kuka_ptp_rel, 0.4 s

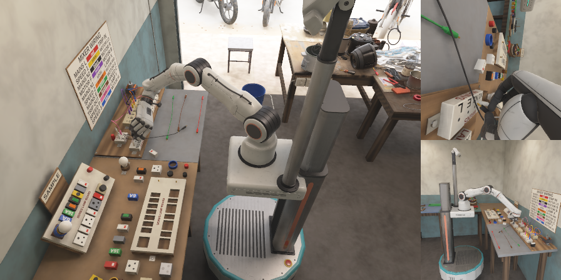R joints 34 66 62 -92 -107 14, 706 -166 78, 65 47 -60, -59 81 0, 0, tips 27 52 155, 27 76 157, 10 64 89, -15 61 79, -32 60 72. Torso joints 584. Base. Camera 186 869 1132, 7 -70 -71, -100 -9 0

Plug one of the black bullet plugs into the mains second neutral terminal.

PTP_REL {A1 -1.09, A2 0.46, A3 -0.10, A4 0.07, A5 1.25, A6 -0.39}
SET_index({index_x 0.0, index_y 1.8, index_z 1.9})
